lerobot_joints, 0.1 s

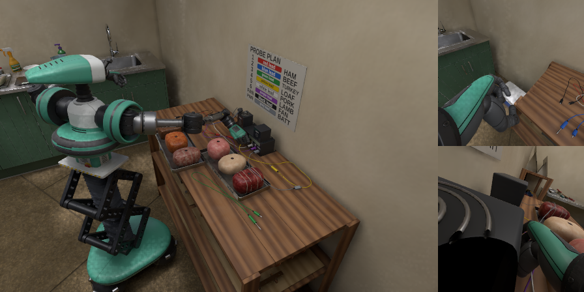R joints 80 56 -93 54 43 -94 142, 496 -644 20, 13 -39 -91, -66 -72 22, 0, tips 15 38 105, 18 58 108, 6 46 62, -10 43 55, -22 42 50. L joints 77 72 -56 116 72 -63 78, 535 213 245, 17 -57 -81, -94 -33 4, 11, tips 17 -28 106, 17 -66 108, 6 -44 74, -10 -40 66, -21 -39 60. Torso joints 265. Base. Camera -750 -976 905, 76 31 -57, 38 -93 0
{"right_j1.pos": 79.7, "right_j2.pos": 55.6, "right_j3.pos": -93.0, "right_j4.pos": 53.7, "right_j5.pos": 43.0, "right_j6.pos": -93.6, "right_j7.pos": 142.4, "right_grip.pos": 0, "right_thumb_x.pos": 14.7, "right_thumb_y.pos": 37.6, "right_thumb_z.pos": 105.1, "right_index_x.pos": 18.2, "right_index_y.pos": 58.1, "right_index_z.pos": 108.2, "right_middle_x.pos": 6.3, "right_middle_y.pos": 45.6, "right_middle_z.pos": 62.0, "right_ring_x.pos": -10.0, "right_ring_y.pos": 43.3, "right_ring_z.pos": 55.3, "right_little_x.pos": -22.4, "right_little_y.pos": 41.5, "right_little_z.pos": 50.4, "left_j1.pos": 76.8, "left_j2.pos": 71.6, "left_j3.pos": -56.2, "left_j4.pos": 116.3, "left_j5.pos": 72.2, "left_j6.pos": -62.6, "left_j7.pos": 77.7, "left_grip.pos": 12, "left_thumb_x.pos": 17.0, "left_thumb_y.pos": -28.4, "left_thumb_z.pos": 106.0, "left_index_x.pos": 17.3, "left_index_y.pos": -66.2, "left_index_z.pos": 107.9, "left_middle_x.pos": 6.5, "left_middle_y.pos": -43.5, "left_middle_z.pos": 74.3, "left_ring_x.pos": -9.7, "left_ring_y.pos": -40.2, "left_ring_z.pos": 65.7, "left_little_x.pos": -21.5, "left_little_y.pos": -38.8, "left_little_z.pos": 59.8, "t1.pos": 264.9, "forward.pos": 0.0, "left.pos": 0.0, "turn_left.pos": 0.0}

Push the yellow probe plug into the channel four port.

{"right_j1.pos": 79.7, "right_j2.pos": 53.7, "right_j3.pos": -92.7, "right_j4.pos": 49.2, "right_j5.pos": 43.1, "right_j6.pos": -91.2, "right_j7.pos": 140.1, "right_grip.pos": 0, "right_thumb_x.pos": 21.3, "right_thumb_y.pos": 59.3, "right_thumb_z.pos": 89.5, "right_index_x.pos": 24.4, "right_index_y.pos": 34.5, "right_index_z.pos": 90.7, "right_middle_x.pos": 6.4, "right_middle_y.pos": 45.6, "right_middle_z.pos": 62.1, "right_ring_x.pos": -10.4, "right_ring_y.pos": 43.7, "right_ring_z.pos": 55.5, "right_little_x.pos": -22.1, "right_little_y.pos": 41.5, "right_little_z.pos": 50.5, "left_j1.pos": 77.0, "left_j2.pos": 70.6, "left_j3.pos": -56.4, "left_j4.pos": 115.6, "left_j5.pos": 71.7, "left_j6.pos": -63.0, "left_j7.pos": 77.7, "left_grip.pos": 12, "left_thumb_x.pos": 16.5, "left_thumb_y.pos": -28.1, "left_thumb_z.pos": 105.9, "left_index_x.pos": 17.2, "left_index_y.pos": -65.6, "left_index_z.pos": 107.8, "left_middle_x.pos": 5.7, "left_middle_y.pos": -43.4, "left_middle_z.pos": 73.9, "left_ring_x.pos": -9.7, "left_ring_y.pos": -40.2, "left_ring_z.pos": 65.5, "left_little_x.pos": -21.1, "left_little_y.pos": -39.3, "left_little_z.pos": 59.4, "t1.pos": 264.8, "forward.pos": 0.1, "left.pos": 0.1, "turn_left.pos": 0.0}
